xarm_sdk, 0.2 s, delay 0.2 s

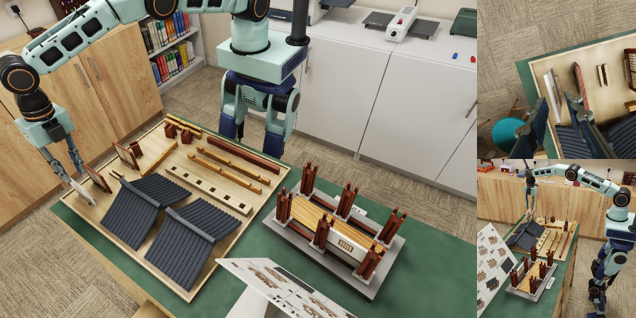R 731 -120 125, 8 1 -100, -100 0 -8, 30. Base. Camera 879 580 691, -54 -43 -72, -57 82 -6
arm.set_servo_cartesian([731.4, -120.1, 124.9, -175.2, 0.3, -89.8])
arm.set_gripper_position(185)
base.move(0.0, 0.0, 0.0)

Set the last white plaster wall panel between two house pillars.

arm.set_servo_cartesian([735.8, -117.7, 99.0, -175.1, 0.3, -89.8])
base.move(0.0, 0.2, 0.0)
